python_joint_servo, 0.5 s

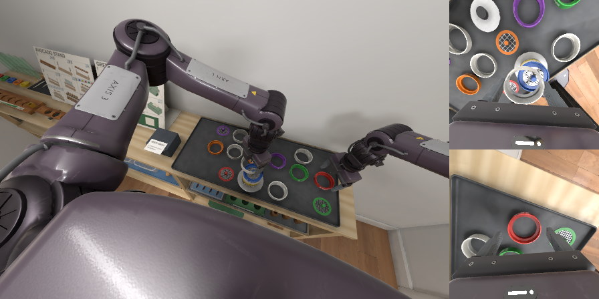R joints 95 48 -124 86 -60 5 14, 508 -316 58, 0 0 -100, -91 -42 0, 95. L joints 100 14 -112 103 -69 6 132, 417 17 136, 0 0 -100, -71 -71 0, 80. Torso joints 775. Base. Camera 122 22 672, 50 19 -84, 35 -94 0
right.servo_j([1.663, 0.837, -2.165, 1.501, -1.043, 0.092, 0.237])
right.gripper.move(0.095)
left.servo_j([1.754, 0.251, -1.956, 1.790, -1.205, 0.098, 2.310])
left.gripper.move(0.080)
torso.move(0.775)
base.move(0.000, 0.000, 0.000)

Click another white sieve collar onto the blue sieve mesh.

right.servo_j([1.664, 0.837, -2.166, 1.502, -1.043, 0.091, 0.238])
left.servo_j([1.739, 0.193, -1.939, 1.789, -1.209, 0.090, 2.367])
left.gripper.move(0.071)
